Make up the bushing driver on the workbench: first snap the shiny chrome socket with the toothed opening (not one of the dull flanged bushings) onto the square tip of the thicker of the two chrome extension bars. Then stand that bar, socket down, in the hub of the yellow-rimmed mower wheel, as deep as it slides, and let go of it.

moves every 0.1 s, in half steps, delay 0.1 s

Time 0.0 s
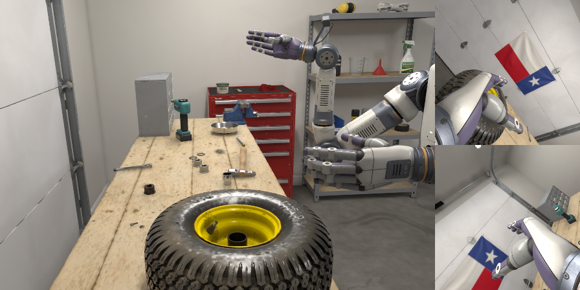C517 R533502551408484465468484593096t515488623i521606624m504606625r487607622l472604602e592598550 L550550411435495576576493564096t515512623i521394624m504394625r487393622l472396602e644621392

hold
B500495500
B500482500
B499465500
B499454500
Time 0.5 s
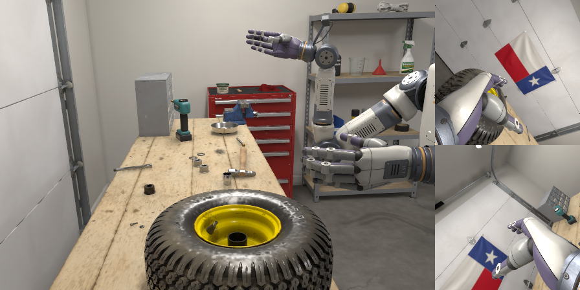C517 R533502553408484465468483593096t515488623i521606624m504606625r487607622l472604602e592598553 L550550413435495576576492564096t515512623i521394624m504394625r487393622l472396602e644621395

B499452500
B499458500
B499473500
B500490497
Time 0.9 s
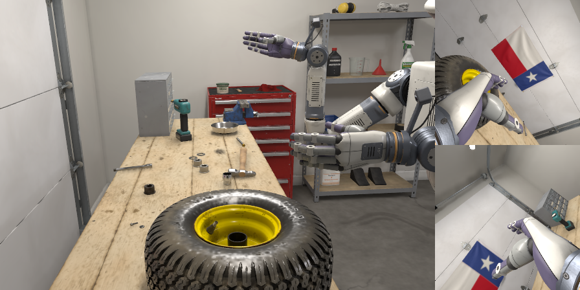C517 R532503576408484465468484593096t515488623i521606624m504606625r487607622l472604602e591598572 L549549435435496576576493564096t515512623i521394624m504394625r487393622l472396602e643621414

B500501485
B500503467
B500501450
B500500442
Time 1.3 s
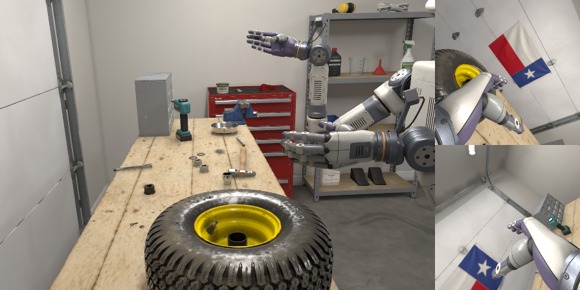C517 R536502582406484471474483595096t515488623i521606624m504606625r487607622l472604602e594598578 L545550441440495580580492559096t515512623i521394624m504394625r487393622l472396602e639621418

B500500444
B500500456
B500499474
hold
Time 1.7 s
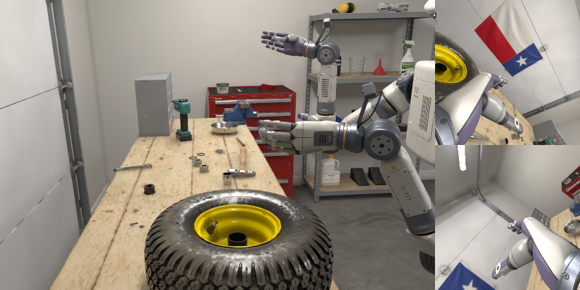C517 R550503604402484485488484598096t515488623i521606624m504606625r487607622l472604602e607598590 L537550463453496588588493547096t515512623i521394624m504394625r487393622l472396602e626621425

hold
hold
hold
hold
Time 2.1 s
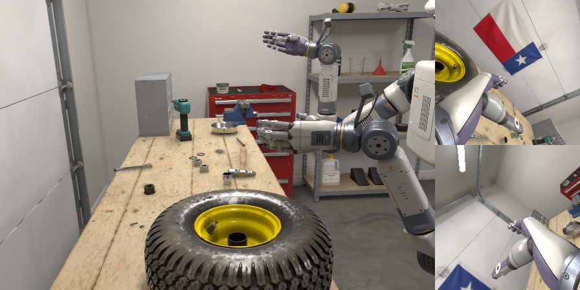C517 R550503604402484486488484598096t515488623i521606624m504606625r487607622l472604602e608598591 L537550464453496588588493547096t515512623i521394624m504394625r487393622l472396602e625621426

hold
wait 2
Ri499500500m500493500r500499500
Ri497500500m500467494r500480501l501492504
Ri495500500m501445473r501448487l503463506
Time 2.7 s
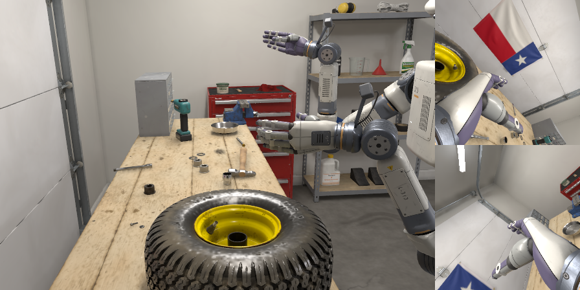C517 R550502604402484486488484598096t515488623i521606624m504605625r487606622l472604602e608598591 L537550464453496588588493547096t515512623i521394624m504394625r487393622l472396602e625621426

Ri495500500m502450457r502438457l507439486
Rm502473461r502459447l506447460
Rl504474456
Rm501497492r501499488l500497474
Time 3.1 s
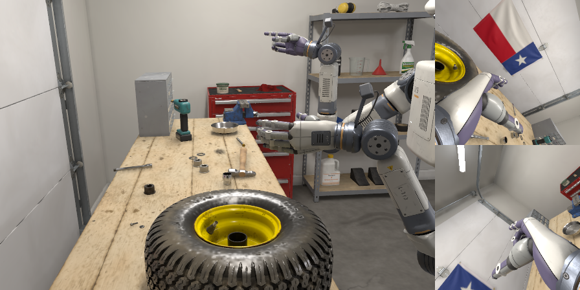C517 R550502604402484486488484598072t515488623i515605624m506545585r489541583l478542589e608598591 L537550463453496588588493547096t515512623i521394624m504394625r487393622l472396602e625621426

Rm500500495r501500498l500500492
Rm500500496r500500498l501500498
Rr500500496l501500496
R498506496500500498500t500509502i500485502r500500497
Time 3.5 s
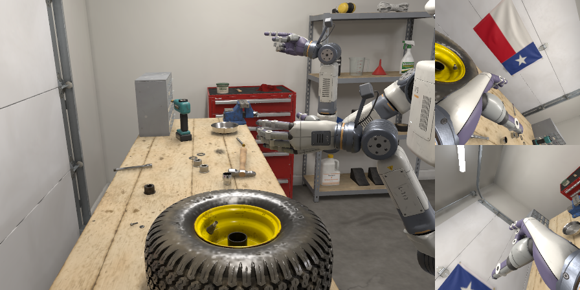C517 R550502604402484486488484598072t515488623i515605624m506544575r490540569l479538563e608598591 L537550463453495588588493547096t515512623i521394624m504394625r487393622l472396602e625621426

R491522487499500492500t500512502i500483502
R482544473501498484500t500513501i500485501
R473568462500498476500t500510500i500491500e520522501
R469584452500496472500t500509500i500496500e529522514
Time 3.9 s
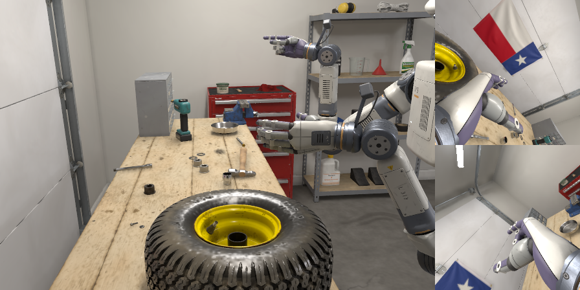C517 R548507602402489485487485598052t515499625i515589626m506543574r490540566l479539560e609599589 L537550464453496588588493547096t515512623i521394624m504394625r487393622l472396602e625621426

R467590450500498470500t500505500i500501500e524522506
R467590450500496468500t500510500i501488499m500500499r500501499l500500499e515522487
R465590448500496468500t500499500i500499500m500501500r500501500l500501500e511520479
R465588448502496468500t500501500i500500499m500500501e512514493
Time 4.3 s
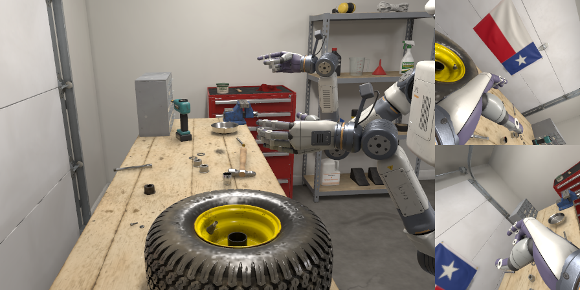C517 R542526592402510483482488598039t515509625i515583626m506543574r490540566l479539559e613604589 L537550464453496588588493547096t515512623i521394624m504394625r487393622l472396602e625622426

R465588448502496468500i500505500m500500501r500500501e510508505
R465588450502496468500t500501499i500501500e508506503
R465590450502494468500l500499500e505508488
R465590448502494468500e501506488
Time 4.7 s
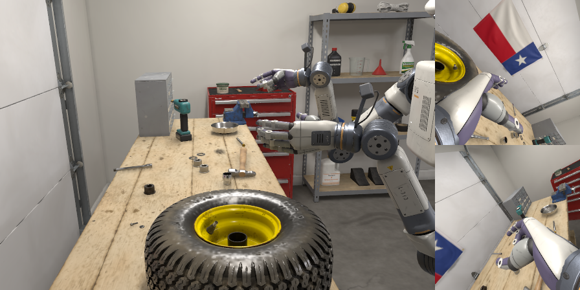C517 R535545581407531481477491597039t515510625i515584625m506544575r490541566l479540560e616607588 L537550464453496588588493547096t515512623i521394624m504394625r487393622l472396602e625621426

R465588448502494468500e498498500
R463590450504494468500e494494500
R463588450504494470500e491498489
R465590448504494470500e488492495
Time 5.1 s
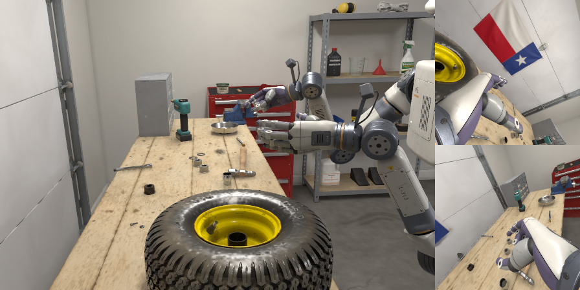C517 R527564570417552479472495596038t515510624i515583625m506544575r490540566l479539560e615607587 L537550463453495588588493547096t515512623i521394624m504394625r487393622l472396602e625621426

R463590448504494470500e486488499
R463592456504494474500e487484509
R465594462503494478500e492492503
R468594472503496484500e502504496
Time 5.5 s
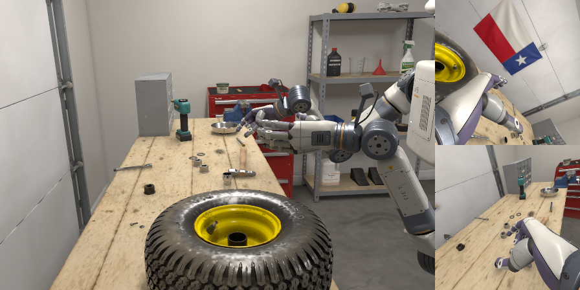C517 R520584560430568477468499595038t515510624i515583625m506544575r490540566l479539560e613605586 L537550463453495588588493547096t515512623i521394624m504394625r487393622l472396602e625621426

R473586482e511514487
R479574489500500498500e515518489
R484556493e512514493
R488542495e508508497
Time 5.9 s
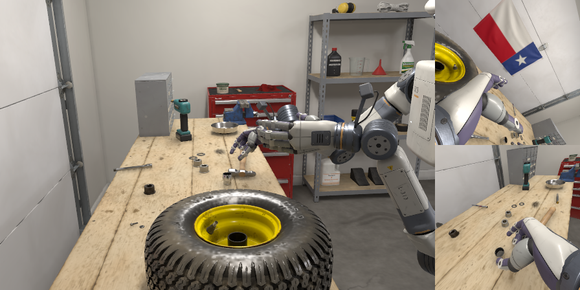C517 R515602556436573477466500594038t515510624i515583625m506544575r490540566l479539560e614607585 L537550463453495588588493547096t515512623i521394624m504394625r487393622l472396602e625621426

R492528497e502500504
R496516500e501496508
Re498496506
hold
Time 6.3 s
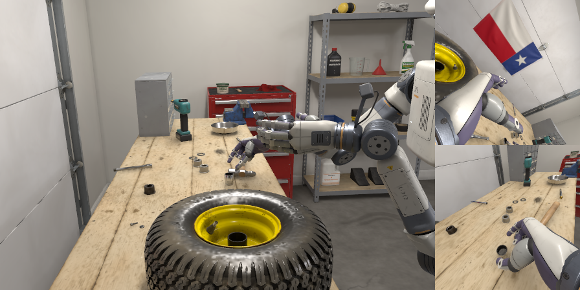C517 R513608555436573477466500594038t515510624i515583625m506544575r490540566l479539560e615607585 L537550463453496588588493547096t515512623i521394624m504394625r487393622l472396602e625621426

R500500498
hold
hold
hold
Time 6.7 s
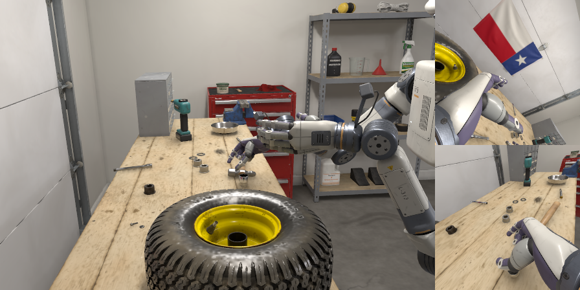C517 R513608555436573477466500594038t515510624i515583625m506544575r490540566l479539560e615607585 L537550463453496588588493547096t515512623i521394624m504394625r487393622l472396602e625621426

hold
R514500497500498500500
R531500490500494500500
R553500485500490500500
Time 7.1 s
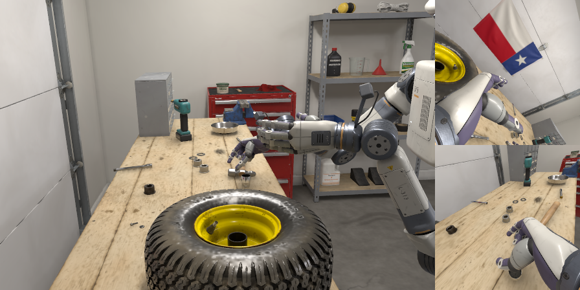C517 R513608555436573477466500594038t515510624i515583625m506544575r490540566l479539560e616607586 L537550463453496588588492547096t515512623i521394624m504394625r487393622l472396602e625621426

R565500480500490500500
R557500482500492500500e529516518
R541500485500492500500
R522502493
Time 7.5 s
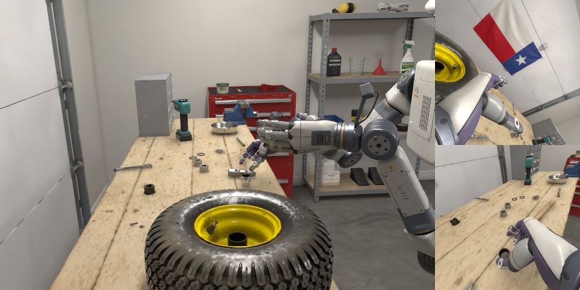C517 R525608551437573473460500592038t515510624i515583625m506544575r490540566l479539560e622611589 L537550464453495588588493547096t515512623i521394624m504394625r487393622l472396602e625621426

hold
R500500500
hold
hold
R496510498t500505500i500495500m500500499r500500499
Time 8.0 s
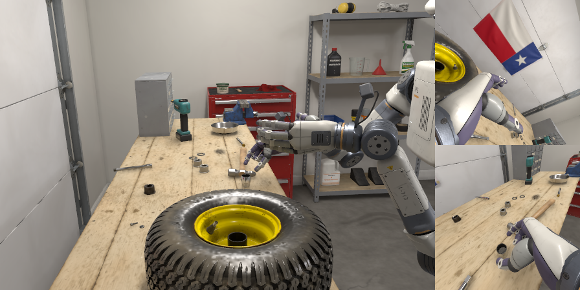C517 R528608550438573471458500591038t515510624i515583625m506544575r490540566l479539560e624612590 L537550463453495588588493547096t515512623i521394624m504394625r487393622l472396602e625621426

R492522499t501521498i501480498m500500497r500500498l500501498
R490532497t500509500i500491500m500500499r500500499l500500499
R490534497t499497500i499505500m500500501r500500501l500500501
R492532497t499490501i499511501l500500501
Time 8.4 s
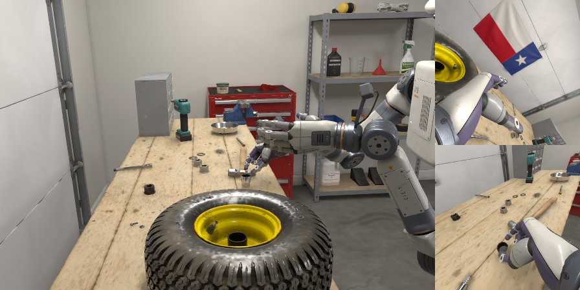C517 R526613550438573471458500591020t516522624i516571625m506544573r490540565l479539559e624613589 L537550464453496588588493547096t515512623i521394624m504394625r487393622l472396602e625621426

R494522496
R496514498
R496510498
R498506500
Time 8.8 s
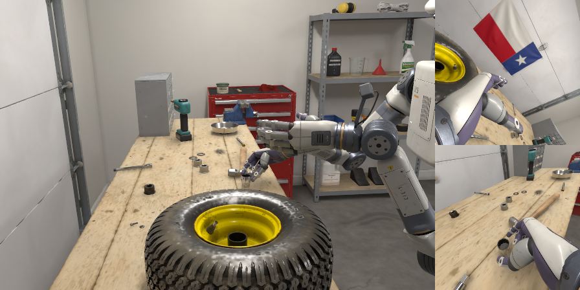C517 R525617549438573471458500591033t515514624i515580626m506544574r490540566l478539559e626614588 L537550463453495588588493547096t515512623i521394624m504394625r487393622l472396602e625621426

hold
hold
Rt500506500i500495500
hold
Ri500495500
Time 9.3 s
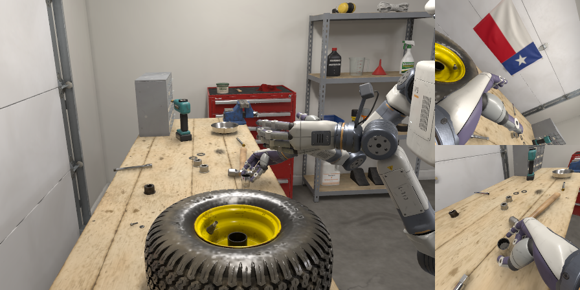C517 R525618549438573471458500591029t515516624i515578626m506544574r490540566l478539559e626614588 L537550464453495588588493547096t515512623i521394624m504394625r487393622l472396602e625621426

Rt500504500i500494500
Rt500504500i500494500
Rt500504500i500494500
Rt500504500
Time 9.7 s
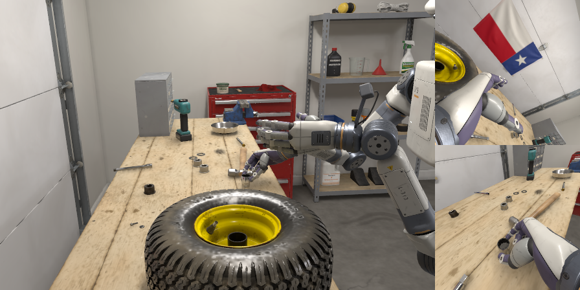C517 R525618549438573471458500591021t515521624i515572626m506544574r490540566l478539559e626614588 L537550464453495588588493547096t515512623i521394624m504394625r487393622l472396602e625621426

Rt500504500i500499500
Rt500504500
Rt500501500i500497500
Rt501505499i501491498m500500499r500500499
Rt501510497i502486496m500500497r500500497l501500497
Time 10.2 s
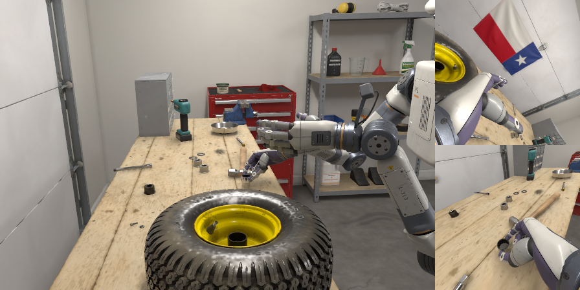C517 R525618549438573471458500591017t515525625i515570626m506544574r490540566l478539559e626614588 L537550463453495588588493547096t515512623i521394624m504394625r487393622l472396602e625621426

Rt501514496i502484495
Rt501515496i501486496m500500497r500500497
Ri501487497m500500497r500500497l501500498
Rm500500497l501500498
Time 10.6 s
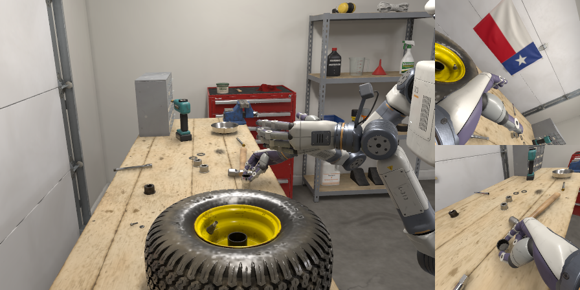C517 R525618549438573471458500591015t515525624i515567625m506544571r491540563l479539557e626614588 L537550464453496588588493547096t515512623i521394624m504394625r487393622l472396602e625621426

Rm500500497r499500497l500500498
Rm500500497r499500497l500500498
hold
Rm500500497r500501497l500501498
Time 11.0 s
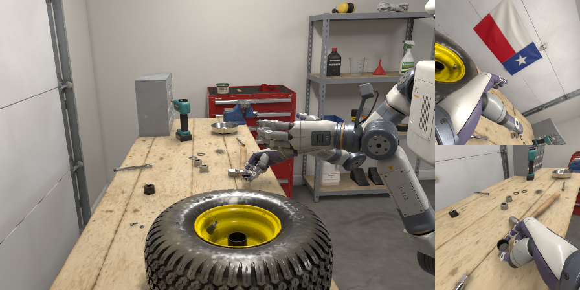C517 R525618549438573471458500591015t515525624i515567625m506544567r490540559l479539554e626614588 L537550464453495588588493547096t515512623i521394624m504394625r487393622l472396602e625621426

R498488502502498498500
R496468504504492496500e483482515
R493456509508484493500m500501498r500501499l500501499e476472526
R489458511511476491500
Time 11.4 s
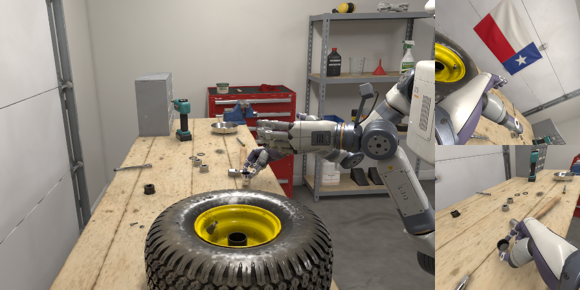C517 R524614550440575471455499589015t515525624i515567625m507544564r490541557l479540552e624613589 L537550463453495588588493547096t515512623i521394624m504394625r487393622l472396602e625621426

R487470513515470489500
R487482515515468489500r500501499l500501499
R487494515515468489500
R485496515515470487500
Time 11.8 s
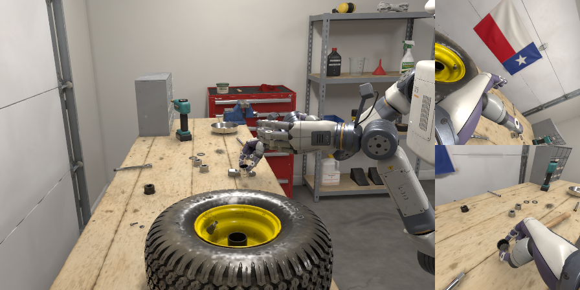C517 R522609552453582468437495578015t515525624i515567625m507545563r490542556l478542551e620607596 L537550463453495588588493547096t515512623i521394624m504394625r487393622l472396602e625621426

R485496513515470487500
R487494513515470487500
R487496513515468489500
R487496513515468489500
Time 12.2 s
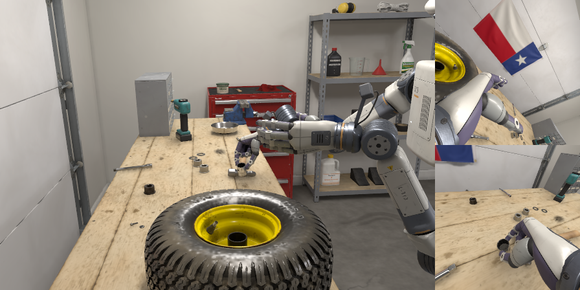C517 R520609555468589469422494562015t515525624i515567625m507545563r490542556l478542551e617601601 L537550463453495588588492547096t515512623i521394624m504394625r487393622l472396602e625621426

R487496513515470489500e481464521
R485494513515470489500
R485500511515470489500
R487510511515470487500
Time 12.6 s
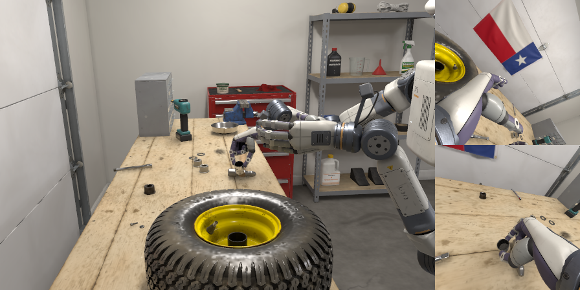C517 R517609558482595473410495542015t515525624i515567625m507545563r490542556l478542551e614594605 L537550464453495588588493547096t515512623i521394624m504394625r487393622l472396602e625621426

R487520511515470487500
R489530511513474489500
R492530507512480493500
R494522504508486495500
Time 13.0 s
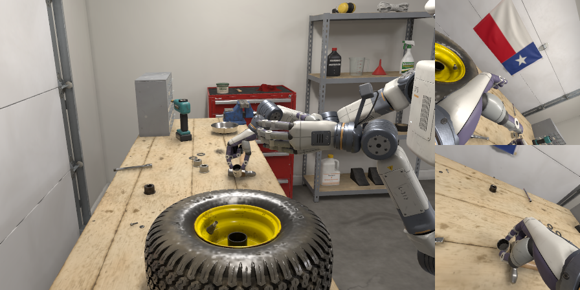C517 R515614560495598481403499523015t515525624i515567625m507545563r490542556l478542551e611590606 L537550464453496588588492547096t515512623i521394624m504394625r487393622l472396602e625621426

R498512502
hold
R500500500
hold
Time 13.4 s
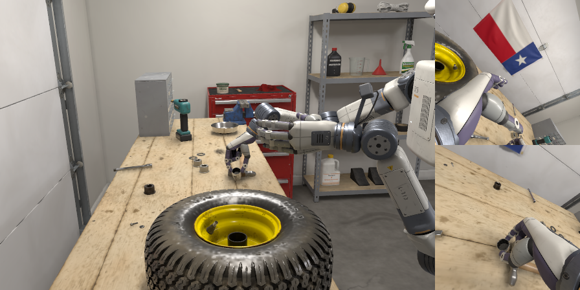C517 R515616560497598483402500519015t515525624i515567625m507545563r490542556l478542551e610589606 L537550464453495588588493547096t515512623i521394624m504394625r487393622l472396602e625621426

hold
R500502496
R500504494
R499506490
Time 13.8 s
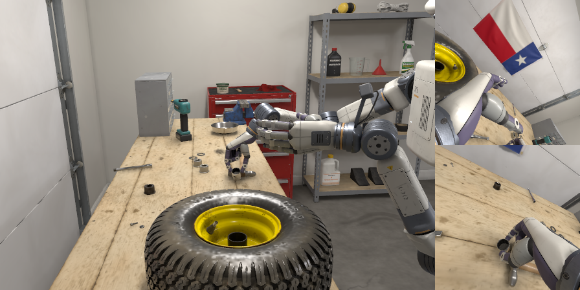C517 R515616560497598483402500519015t515525624i515567625m507545563r490542556l478542551e610589606 L537550464453496588588493547096t515512623i521394624m504394625r487393622l472396602e625621426

R497504488
R497506488
R497506488
R499508488
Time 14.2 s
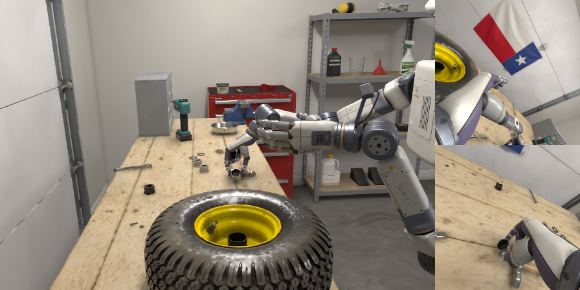C517 R514617558497598483402500519015t515526624i515567625m507545563r490542556l478542551e609590604 L537550463453495588588493547096t515512623i521394624m504394625r487393622l472396602e625621426

R499510490
R497512490
R497514492
R497514492
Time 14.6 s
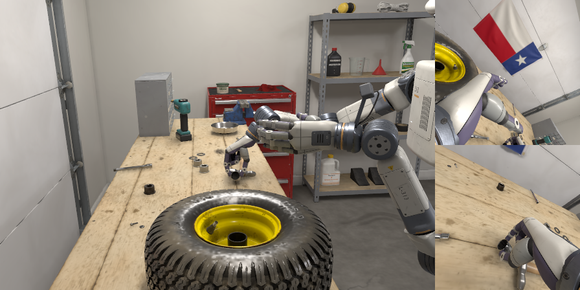C517 R514618555496598483402500519015t515526624i515567625m507545563r490542556l478542551e609590602 L537550463453495588588493547096t515512623i521394624m504394625r487393622l472396602e625621426

R499512492t499514497i502486496r499501500
R499510492
R500510494
hold
